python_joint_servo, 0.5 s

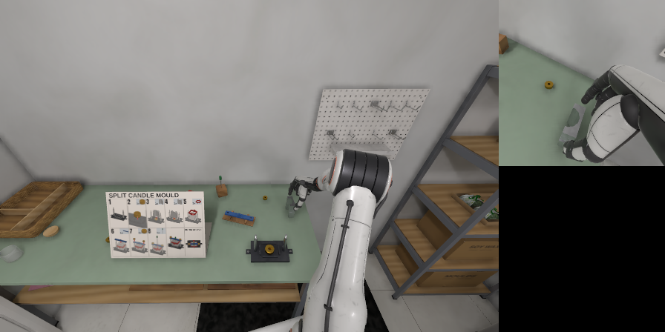R joints 35 43 92 53 39 -82, 672 -257 98, 4 30 -95, 99 -14 -1, 58, tips 21 12 177, 21 121 178, 9 62 105, -14 57 94, -30 56 84. Torso joints 573. Base. Head -13 37. Camera 8 135 856, 79 -19 -59, -23 -97 0
arm.servo_j([0.613, 0.743, 1.614, 0.922, 0.672, -1.429])
arm.gripper.move(0.058)
arm.move_thumb(0.021, 0.012, 0.177)
arm.move_index(0.021, 0.121, 0.178)
arm.move_middle(0.009, 0.062, 0.105)
arm.move_ring(-0.014, 0.057, 0.094)
arm.move_little(-0.030, 0.056, 0.084)
torso.move(0.573)
base.move(0.000, 0.000, 0.000)
head.move(-0.234, 0.641)

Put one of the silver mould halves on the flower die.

arm.servo_j([0.607, 0.760, 1.625, 0.974, 0.650, -1.470])
